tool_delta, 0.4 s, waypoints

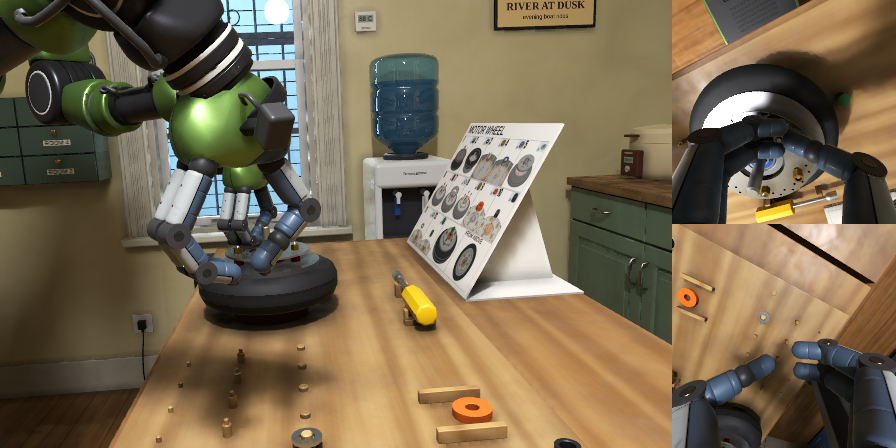R -76 115 414, 0 100 0, -81 0 -59, 16, tips 0 -17 130, 12 16 131, -12 16 131. L -133 180 819, -1 100 -1, 40 1 92, 0, tips 0 7 127, 12 -6 129, -12 -5 129. Base. Camera 284, -1 18 98, 100 4 0

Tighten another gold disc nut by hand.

R500500500500500500501t500501500i500500500m500500500 L497498501499501620501t500496498i500502499m500502499 B500500500
